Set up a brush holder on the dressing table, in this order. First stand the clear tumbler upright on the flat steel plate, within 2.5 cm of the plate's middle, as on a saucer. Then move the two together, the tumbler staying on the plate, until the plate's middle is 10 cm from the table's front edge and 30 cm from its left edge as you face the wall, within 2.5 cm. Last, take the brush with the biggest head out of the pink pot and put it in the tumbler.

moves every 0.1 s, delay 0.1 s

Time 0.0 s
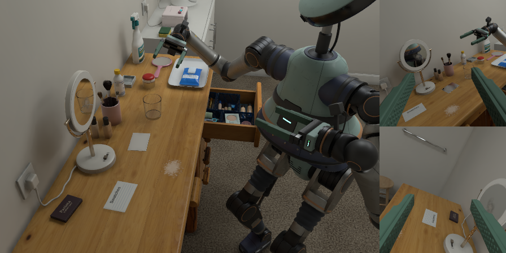C538 R478653544478507403408466518080e547696602 L549631431428506569570509571080e631686396

hold
R500502501501501499500
R499505503501502498500
R498511508503505496500
R497518512505509493500
R496523516507511490500
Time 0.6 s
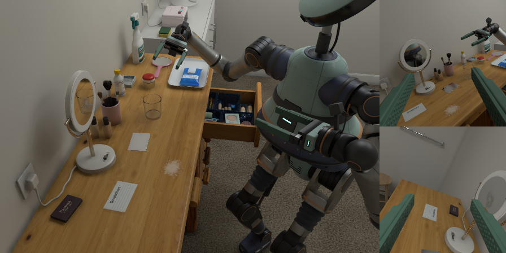C538 R478656546473512404407469522080e549696602 L549631431428506569570509571080e631686396

R496526518507512489500
R496528519507512489500
R495528519508513489500
R496528519508513489500
R497527520508513489500
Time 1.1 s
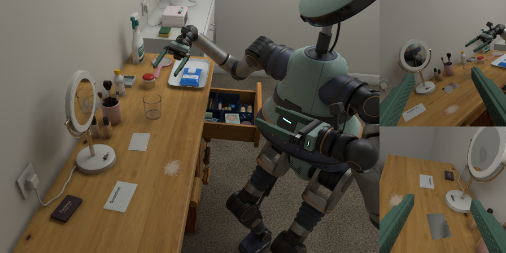C538 R475672557455533417410485542080e561695606 L549631431428506569570509571080e631686396

R497528520508513488500
R496527520507513489500
R496528520507513489500
R497528520508513489500
R498528520508512488500
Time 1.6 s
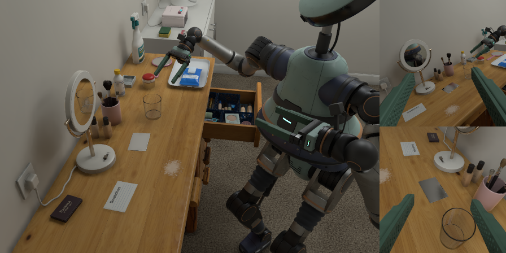C538 R474686566447552433420494559080e567693608 L549631431428506569570509571080e631686396

R498527520508513488500
R498526519507512489500
R499524518507511491500
R499519515506509492500
R499512509504506495500
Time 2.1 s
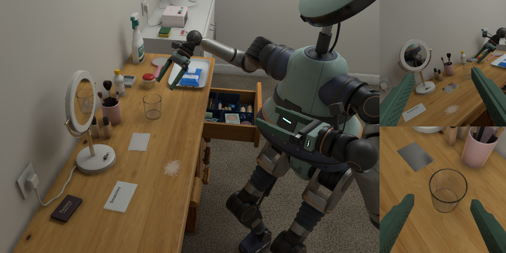C538 R473700577447570453434500575080e570689611 L549631431428506569570509571080e631686396

R499506505502503497500
R500502502500501499500
hold
hold
R500501499
R498504497
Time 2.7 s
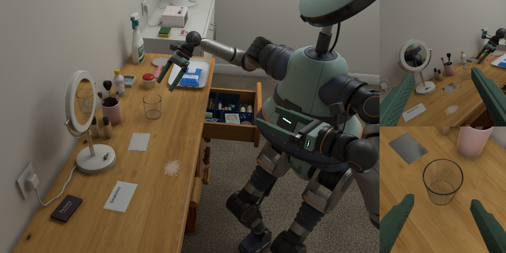C538 R473702579447573457437500577080e570688612 L549631431428506569570509571080e631686396

R495509495
R490518493
R486526489
R484528487
R484526487
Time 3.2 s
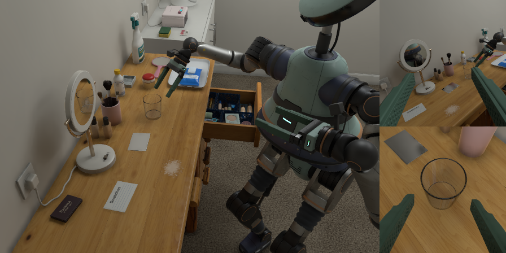C538 R469710575447573457437500577080e568690611 L549631431428506569570509571080e631686396

R484524487
R484523486
R486519488
R488516490
R491512493
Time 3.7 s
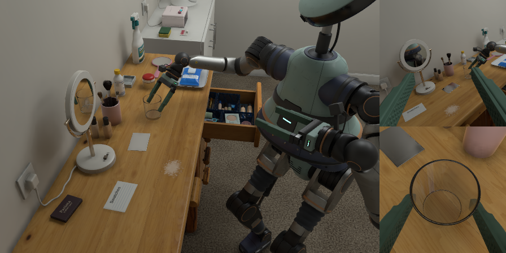C538 R461723568447574457437500577080e562692608 L549631431428506569570509571080e631686396

R493509494
R496504497
hold
R500500500
R500500500499500500495
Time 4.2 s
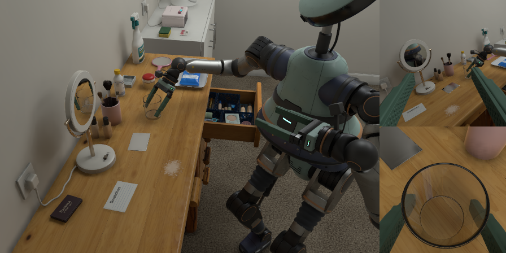C538 R457727566447574457437500577080e559693607 L549631431428506569570509571080e631686396

hold
R500500500500500500495
hold
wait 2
R500497500
R500492499
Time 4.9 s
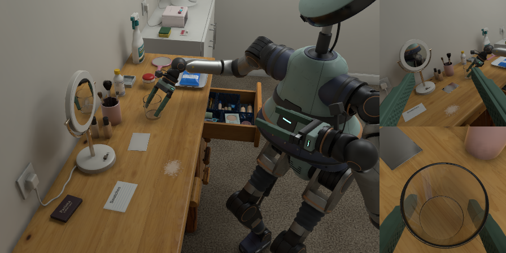C538 R458727566447573457437500577075e559693607 L549631431428506569570509571080e631686396

R499485497
R499481495
R500483496
R500488498
R500494499
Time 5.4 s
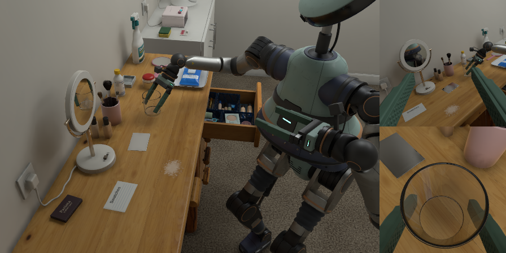C538 R457720564447573457437500578075e557691608 L549631431428506569570509571080e631686396

hold
hold
hold
R499499496500498500500
R498498491500496500500
R497497483500492500500
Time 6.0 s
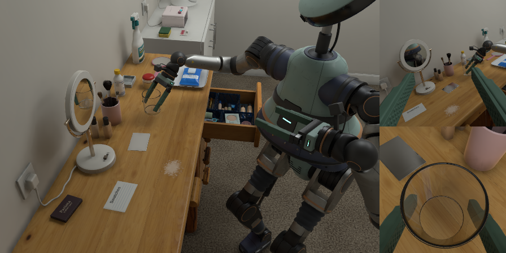C538 R457719564448573456436500577075e556691608 L549631431428506569570509571080e631686396

R496496476500487500500
R495495470500484500500
R494495466499483501500
R494496465499482501500
R494498464500482500500
